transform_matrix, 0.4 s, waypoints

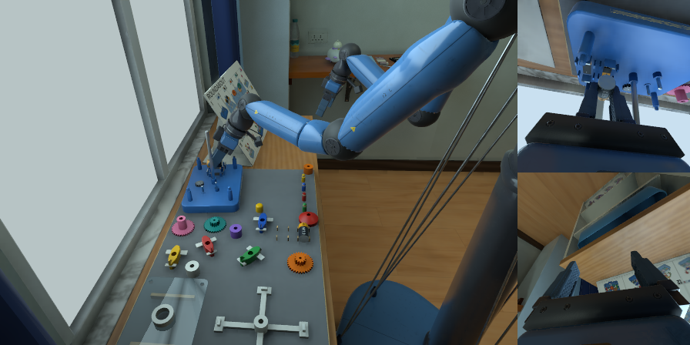R 486 -360 994, 34 0 -94, 0 100 0, 94. L 698 105 956, 51 26 -82, -44 90 1, 25. Base. Camera 132 819 1502, 41 -73 -55, -88 -47 -4
right matrix: -0.941 0.002 0.338 0.486 0.002 1.000 0.001 -0.360 -0.338 0.002 -0.941 0.994; gripper: 0.094
left matrix: -0.738 -0.445 0.508 0.698 -0.362 0.896 0.259 0.105 -0.570 0.007 -0.822 0.956; gripper: 0.025
base: 0.000 0.000 0.000

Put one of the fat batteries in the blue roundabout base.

right matrix: -0.941 0.001 0.339 0.486 0.002 1.000 0.002 -0.360 -0.339 0.002 -0.941 0.994
left matrix: -0.737 -0.446 0.508 0.698 -0.364 0.895 0.258 0.105 -0.570 0.005 -0.822 0.955; gripper: 0.000
